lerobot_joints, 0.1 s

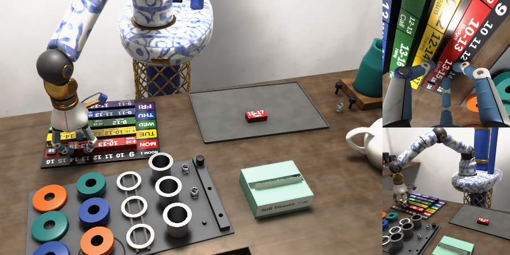R joints 1 59 -22 72 21 56 -36, 603 -141 37, -6 -1 -100, 98 17 -6, 37, tips 0 -34 147, 20 12 147, -19 12 146. Torso joints 496. Base. Camera 1272 171 706, -75 -2 -66, -4 100 1
{"j1.pos": 1.2, "j2.pos": 58.6, "j3.pos": -22.3, "j4.pos": 72.3, "j5.pos": 20.8, "j6.pos": 56.5, "j7.pos": -35.9, "grip.pos": 26, "thumb_x.pos": 0.0, "thumb_y.pos": -33.8, "thumb_z.pos": 147.2, "index_x.pos": 20.4, "index_y.pos": 11.9, "index_z.pos": 147.1, "middle_x.pos": -19.1, "middle_y.pos": 11.6, "middle_z.pos": 145.7, "t1.pos": 496.0, "forward.pos": 0.0, "left.pos": 0.0, "turn_left.pos": 0.0}

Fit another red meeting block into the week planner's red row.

{"j1.pos": 1.3, "j2.pos": 58.6, "j3.pos": -22.1, "j4.pos": 72.7, "j5.pos": 20.9, "j6.pos": 56.0, "j7.pos": -36.2, "grip.pos": 27, "thumb_x.pos": 0.0, "thumb_y.pos": -38.1, "thumb_z.pos": 146.7, "index_x.pos": 20.9, "index_y.pos": 12.0, "index_z.pos": 147.4, "middle_x.pos": -19.6, "middle_y.pos": 11.5, "middle_z.pos": 145.4, "t1.pos": 495.9, "forward.pos": -0.1, "left.pos": -0.1, "turn_left.pos": 0.0}
